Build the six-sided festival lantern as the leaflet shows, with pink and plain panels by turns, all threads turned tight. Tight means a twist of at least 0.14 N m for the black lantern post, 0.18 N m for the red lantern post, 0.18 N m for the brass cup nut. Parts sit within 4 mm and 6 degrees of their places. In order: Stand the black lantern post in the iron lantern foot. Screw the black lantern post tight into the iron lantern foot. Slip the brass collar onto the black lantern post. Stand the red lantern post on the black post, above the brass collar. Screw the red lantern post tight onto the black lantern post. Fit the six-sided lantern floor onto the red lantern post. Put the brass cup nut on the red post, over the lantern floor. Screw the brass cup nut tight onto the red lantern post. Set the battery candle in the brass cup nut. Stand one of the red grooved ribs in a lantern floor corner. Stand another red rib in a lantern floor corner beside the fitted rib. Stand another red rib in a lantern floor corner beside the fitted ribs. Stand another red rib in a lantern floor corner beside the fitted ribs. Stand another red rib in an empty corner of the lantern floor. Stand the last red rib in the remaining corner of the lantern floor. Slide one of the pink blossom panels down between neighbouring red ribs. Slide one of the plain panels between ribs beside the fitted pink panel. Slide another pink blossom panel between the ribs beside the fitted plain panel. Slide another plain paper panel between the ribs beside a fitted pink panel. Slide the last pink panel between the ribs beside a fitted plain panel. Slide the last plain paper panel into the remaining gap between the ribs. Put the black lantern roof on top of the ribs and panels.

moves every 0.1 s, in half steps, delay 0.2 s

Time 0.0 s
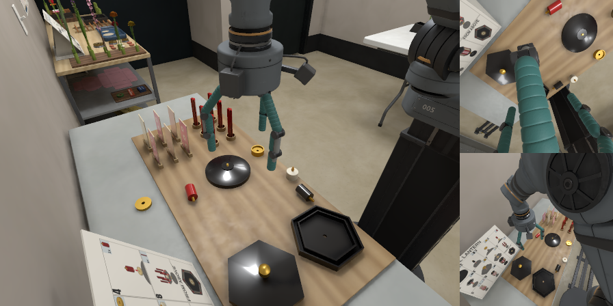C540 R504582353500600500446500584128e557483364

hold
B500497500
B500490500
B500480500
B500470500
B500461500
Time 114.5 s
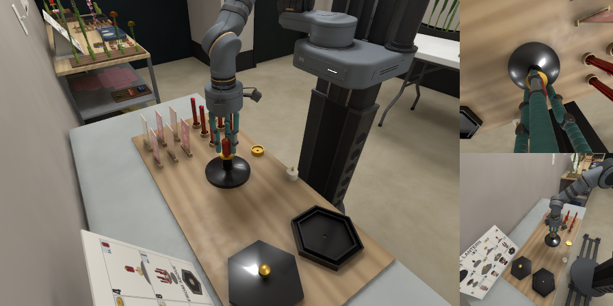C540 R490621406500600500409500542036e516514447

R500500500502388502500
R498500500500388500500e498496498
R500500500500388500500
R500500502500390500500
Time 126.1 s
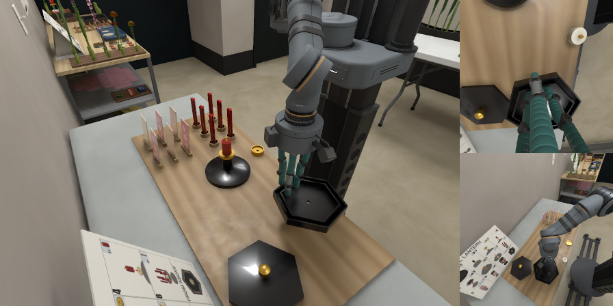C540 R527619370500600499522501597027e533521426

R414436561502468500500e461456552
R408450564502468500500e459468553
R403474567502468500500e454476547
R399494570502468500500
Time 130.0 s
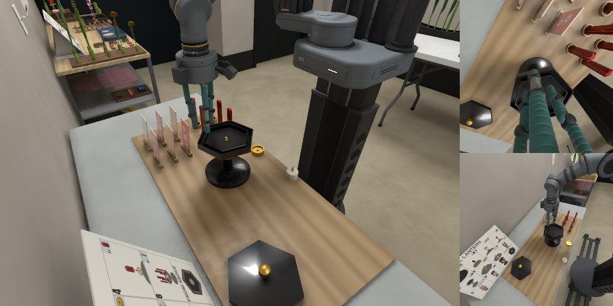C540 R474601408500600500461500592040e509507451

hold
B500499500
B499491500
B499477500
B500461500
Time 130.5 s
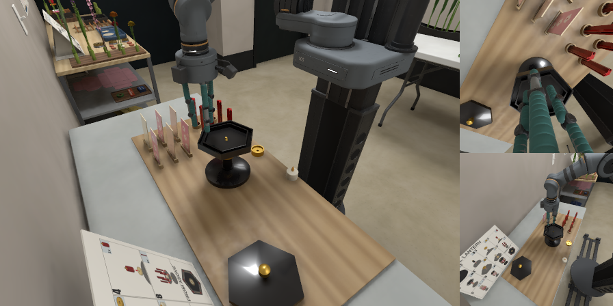C540 R474601408500600500461500592040e508507452

B500450500
B500445500
B500447500
B500454500
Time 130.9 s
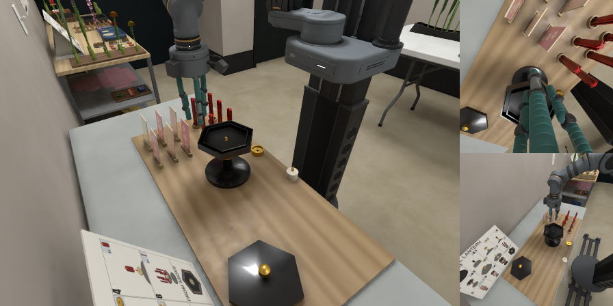C540 R465601423500600500462500592040e498507469

B500467500
B500484500
hold
hold
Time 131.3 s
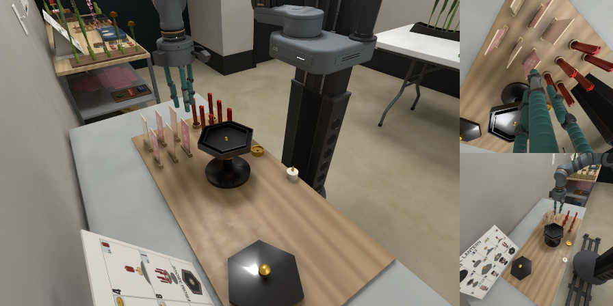C540 R455601439501600499462501592040e489507482

hold
hold
hold
hold
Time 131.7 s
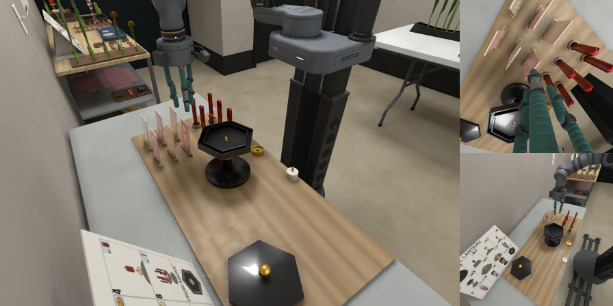C540 R456601437500600500461500592040e490507481

hold
R509500509500498500522
R519500519500494500500
R540500537500486500500
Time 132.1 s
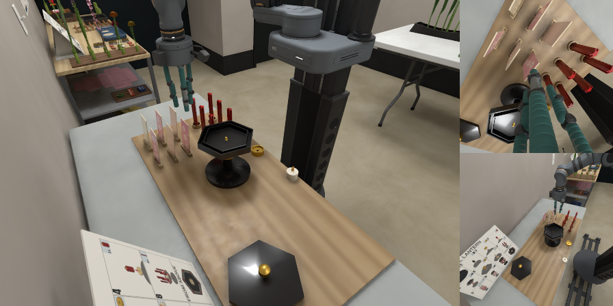C540 R456601438500600500461500592041e490507481

R560498550500480500500
R585498554500476500500
R602498549500472500500
R616500531502468500500e568450520
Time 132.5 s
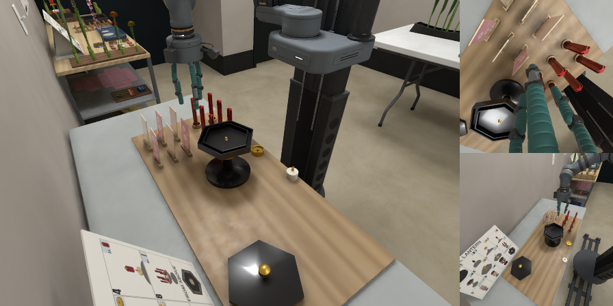C540 R466601446500600500451500587062e500500489

R621502510502468498500e557450504
R616516489502468498500e546468481
R607534474502468498500e532486459
R591560460502468498500e518514433
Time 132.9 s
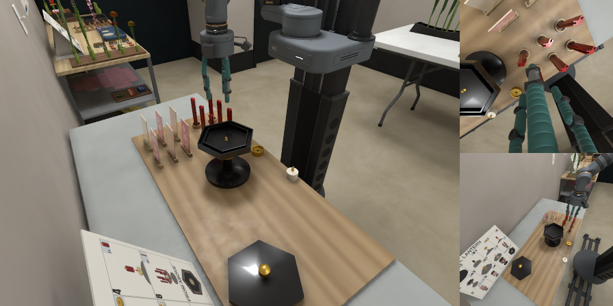C540 R490601451499600499432500574062e514490491

R571580449502468498500e512538419
R555592445502468498500e507554412
R544596445500470498500e505564410
R535590448498474498500
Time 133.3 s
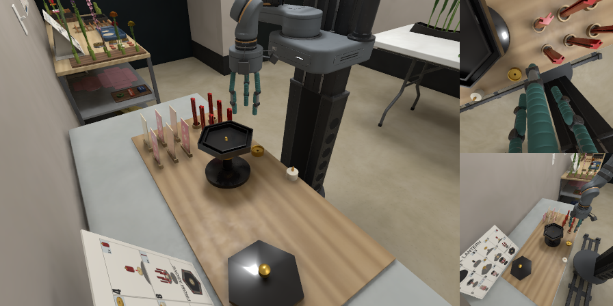C540 R507613444500600500418500558062e517494480

R528574455498480500500
R518552473498488500500
R508534487498494500500
R501518494
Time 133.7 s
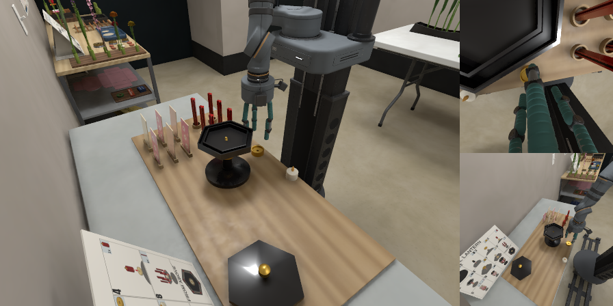C540 R516633432500600501408499540062e519509461

hold
hold
hold
R500508500
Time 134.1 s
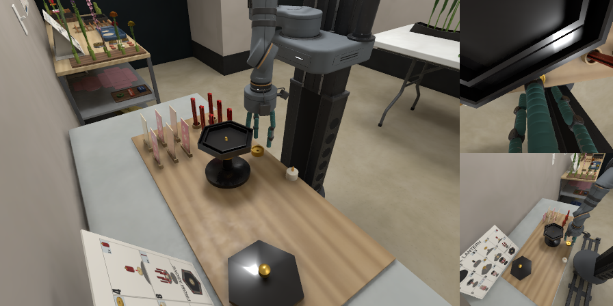C540 R516636431500600500408500538062e519511460

R500516498
R499530496
R499538496
R500534500
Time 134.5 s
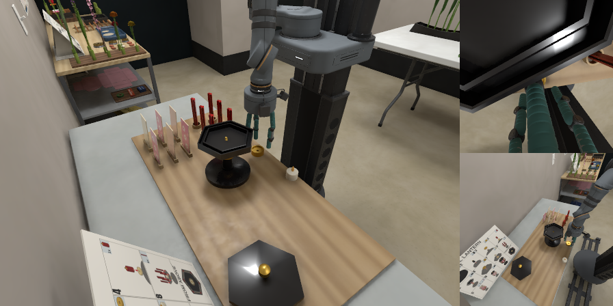C540 R516638431500600500408500538062e519514459

R500522500
hold
hold
R500500500
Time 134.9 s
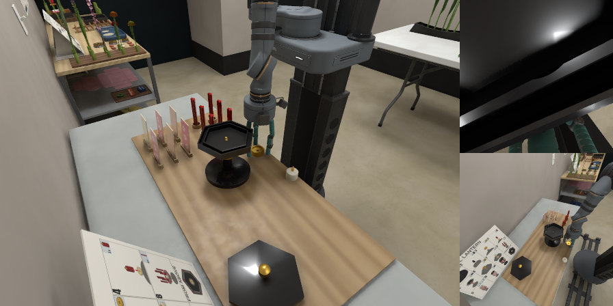C540 R516645431500600500408500538062e519518457

hold
R500500500500500500480
hold
hold
hold
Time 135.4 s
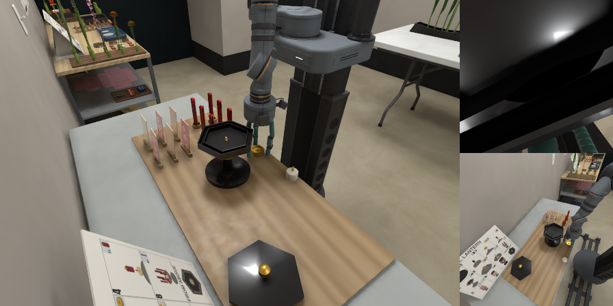C540 R516645430500600500408500538061e519518457

hold
hold
hold
R500500500500500500496
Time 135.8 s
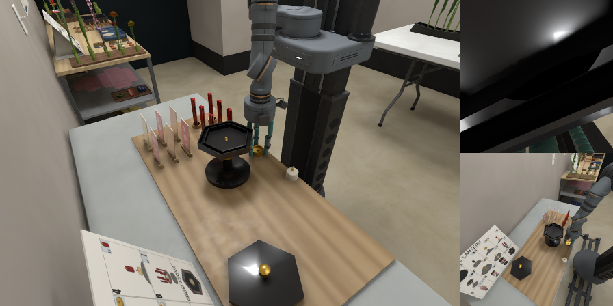C540 R516645430500600500408500538045e519518457

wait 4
R500488500500498500500
R500474500500496500500
R500454500500484500500
R500436500500468500500
R500422500500450500500
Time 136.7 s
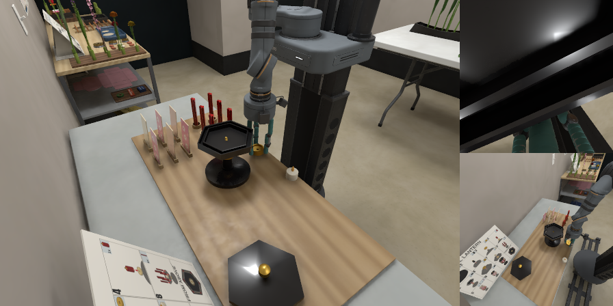C540 R516641431500600500407500536045e519514459

R500414500500438500500e500434528
R500412500502434500500e501440532
R500414498502432500500
R495418493500430500500
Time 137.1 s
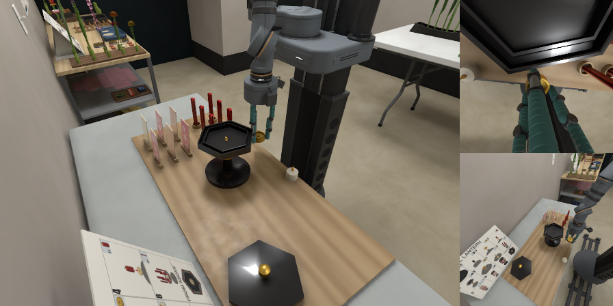C540 R516624431500600499400500498045e519500465

R486426486500428500500
R472444472502428500500
R457464458502428502500
R443482446500428502500
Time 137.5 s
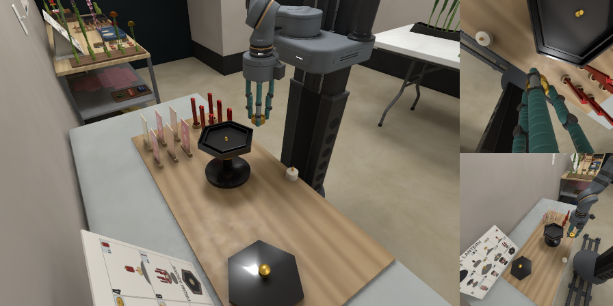C540 R514607429501600499415500448045e517490469

R439494440498430502500
R436500439498432500500
R437500441498434502500
R443500446498440502500
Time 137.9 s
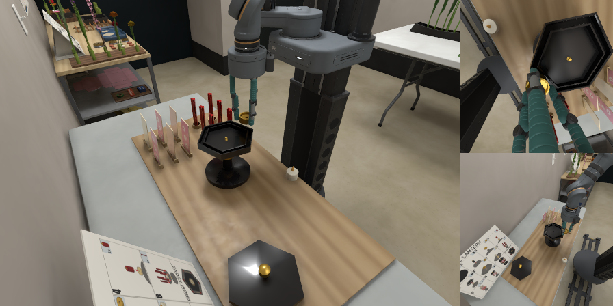C540 R504604419501600500447501415045e512492463

R455502456498450502500
R472508472498468502500
R483512484498484502500
hold
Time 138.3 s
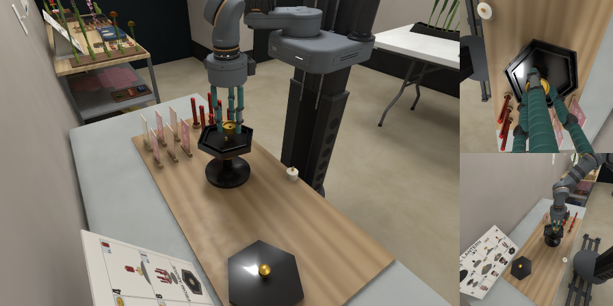C540 R491604407501600500491501400045e504497453

R500502498500498500500
hold
hold
R498506502e499510504
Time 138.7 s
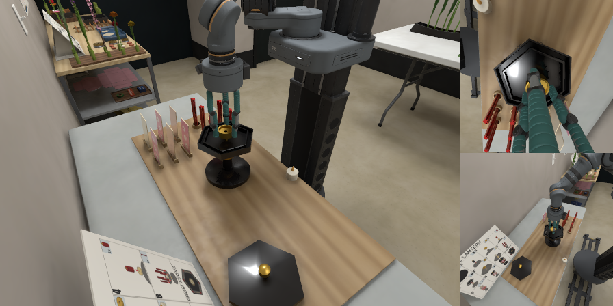C540 R490606406500600500496500400045e504498451

R499512504
R501516504
R500516502
R500512500
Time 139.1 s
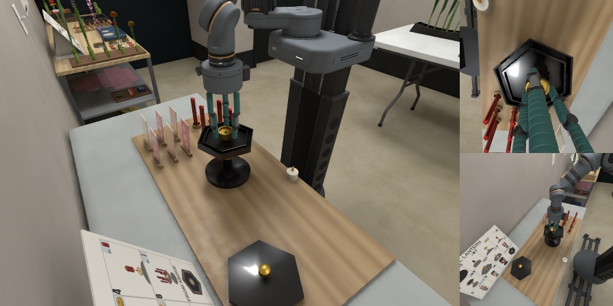C540 R490607406500600500496500400045e503500452

R500506500498508500500
R500504502498544500500
R500504500500586500500
R500504500502606498500
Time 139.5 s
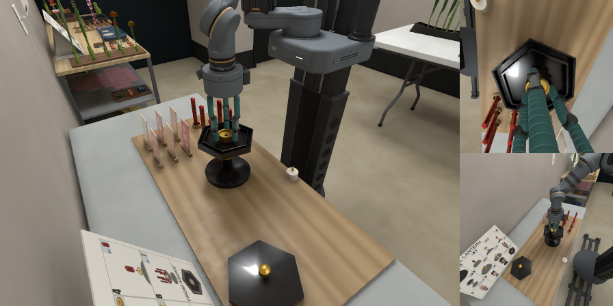C540 R490610406500600500494500400045e503501452

R498504500502610498500
R500504502500610498500
R500504502500610500500e501512504
R500504500500610498500
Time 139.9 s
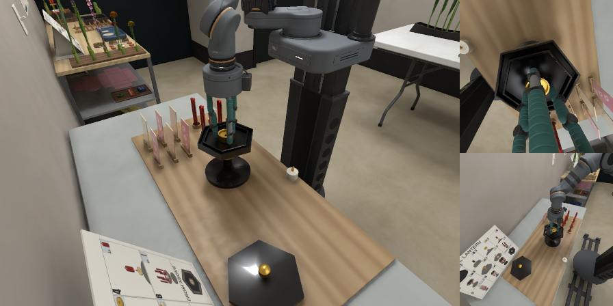C540 R490610406500600500424500435045e503501452

R498504502500610498500
R500504500500610498500
R500504500500610498500
R500504502500610498500
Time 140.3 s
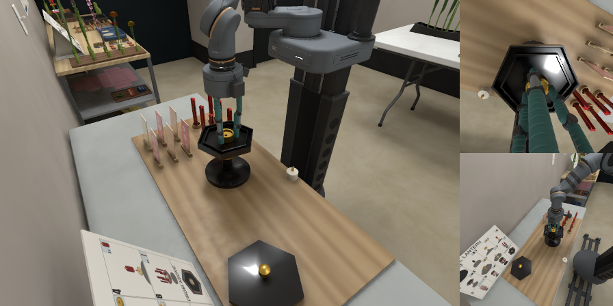C540 R490610406500600500401500510045e503503453

R500504502500610498500
R500504500500612498500e499512506
R500504500500612498500
R500504502500610498500
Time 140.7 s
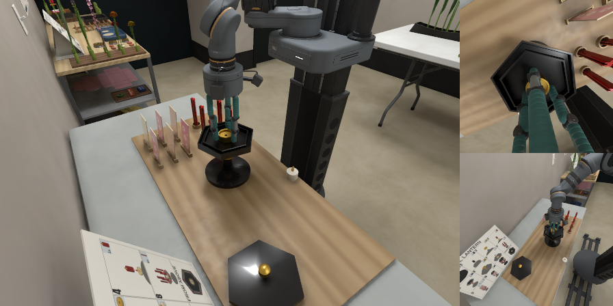C540 R490610406500600500439500579045e504504453

R500504502500610498500
R500504502500610498500
R500504502500610498500
R500504502502610498500
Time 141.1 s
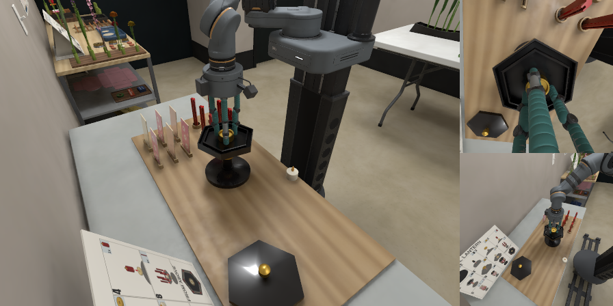C540 R490610406500600499516501599045e504505454

R500504502502610498500
R500504502500610498500
R500504502500610500500
R500504502500610500500
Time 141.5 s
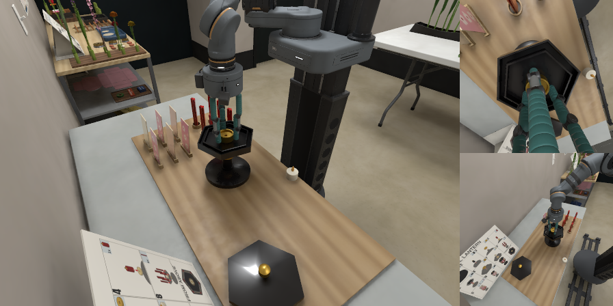C540 R490610406500600500582500557045e504505455

R500504502500604498500
R500504500500566498500
Re503520506
R500504502500504500500
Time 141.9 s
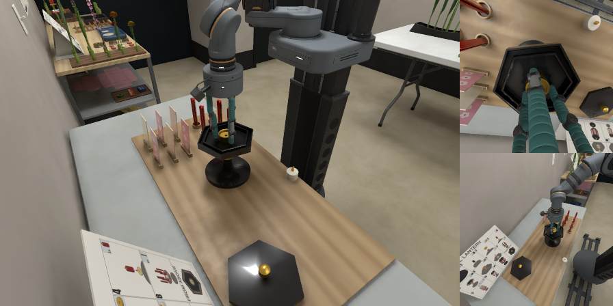C540 R490610406500600499599500485045e504506455

R500504502500502500500
hold
hold
R500504502500500500510
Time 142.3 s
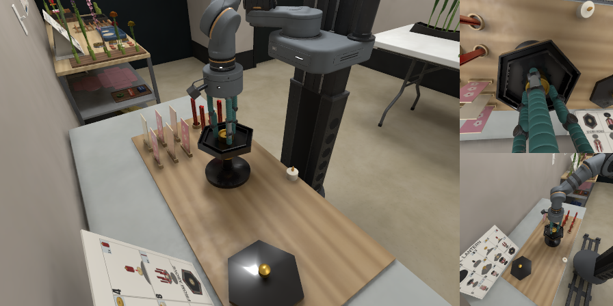C540 R490610406500600499598500480045e504508456

R500504502500500500506
hold
hold
R500500500502492500500
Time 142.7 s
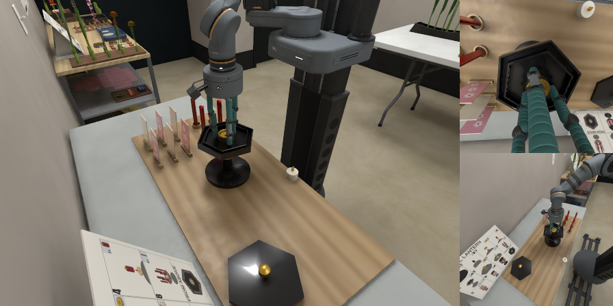C540 R490610406500600499598500480051e504508456

R500500500500456500500
R500500498500416500500
R500498500500396500500
R500500500500392500500
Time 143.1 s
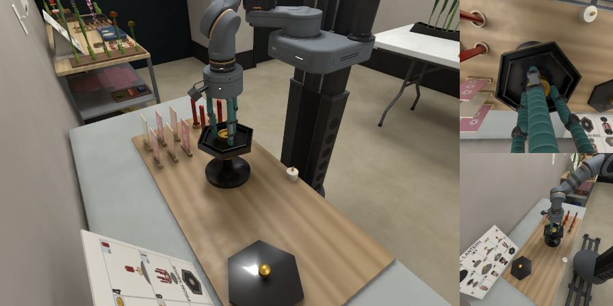C540 R490611406500600500600500502051e504508455

R498500500500392500500
R500500500500392500500
R500500500500392500500e500496500
R500500500500392500500
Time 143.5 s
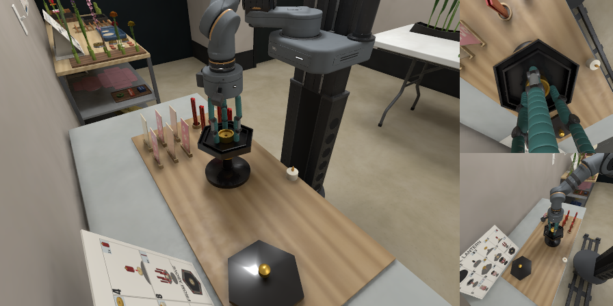C540 R490610406500600500568500573051e504506454

R500500500500392500500
R500500500500392500500
R500500500500392500500
R500500500498392500500
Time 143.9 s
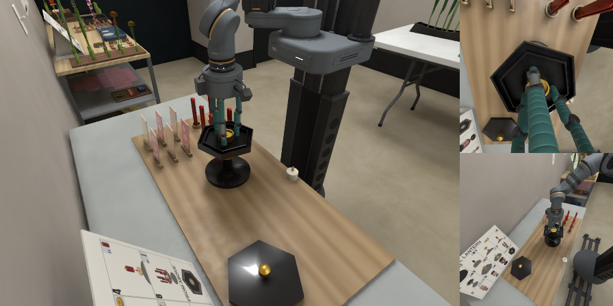C540 R490610406500600500494500600051e504505453

R500500500498392500500
R500500500500392500500e500498502
R500500500500392500500
R500500500500392500500
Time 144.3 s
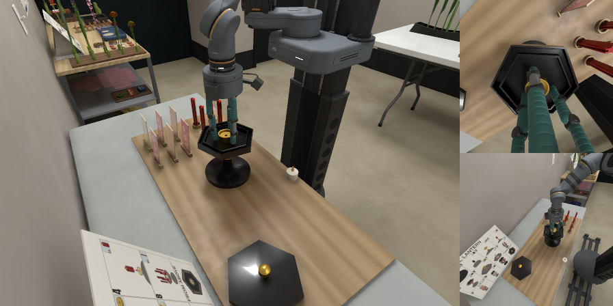C540 R490610406500600499424501565051e503503453

R500498500500392502500
R500500500500392502500
R500500500500392500500
R500500498500392500500
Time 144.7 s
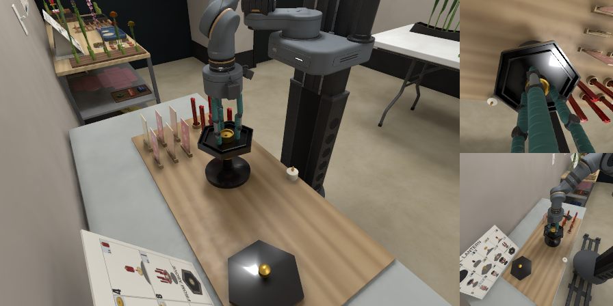C540 R490610406500600499400500490051e503502452

R498500500500392502500
R500500500500392502500e500502500
R500500500500392500500
R500500502500392500500
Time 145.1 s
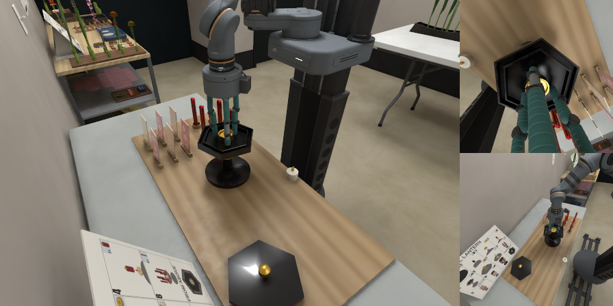C540 R490610406500600499438500421051e503501452

R500502500500392500500
R500500498500398500500
R500498500500436500500
hold
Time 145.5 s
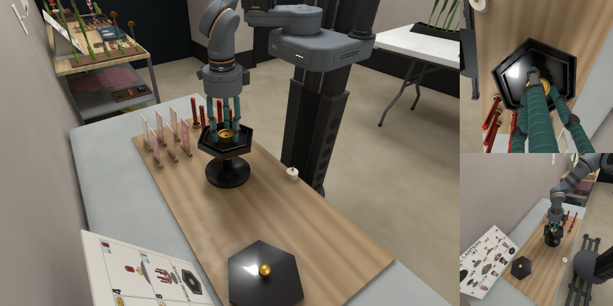C540 R490610406500600500514500401051e503501451

hold
R500502500500500502500
hold
R500500500500500500500
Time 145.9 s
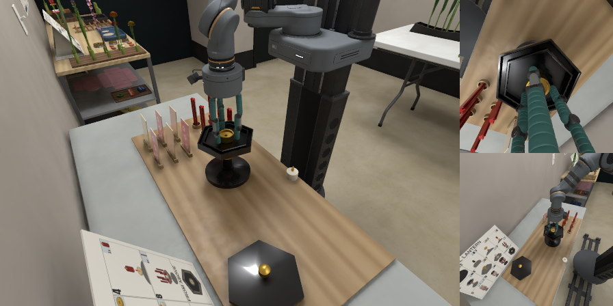C540 R490610406500600500532500405051e503500451

hold
hold
R500500500500500500492
hold
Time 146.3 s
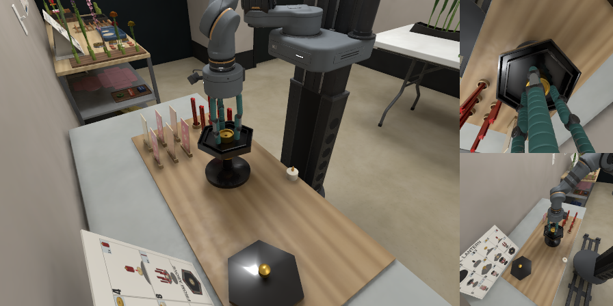C540 R490610406500600500532500405051e503500451

hold
hold
R500500500500500500497
hold
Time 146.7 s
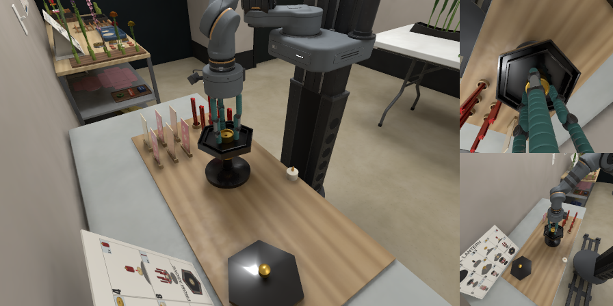C540 R490610406500600500532500405045e503500451

R500500500500508500500
R500500502500546500500
R500500502500586500500
R500500500500606500500
R500500500500610500500
